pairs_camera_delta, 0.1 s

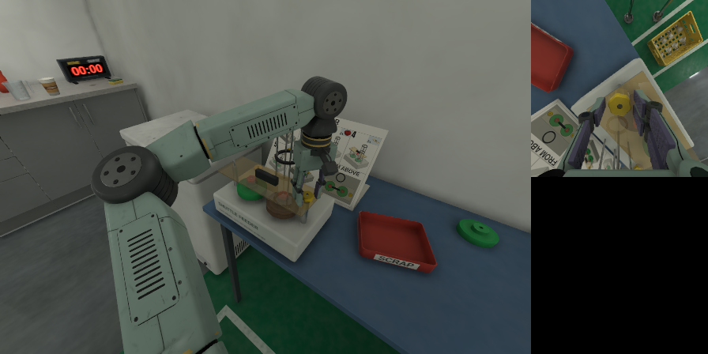R 111 44 559, 0 80 59, -97 16 -21, 44. Base. Camera 513, 0 -80 -59

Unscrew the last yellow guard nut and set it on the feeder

position x=+0 y=-1 z=-1 rotation rx=+0.0 ry=+21.3 rz=+15.7 | base forward=+0 left=+0 turn_left=+0.0
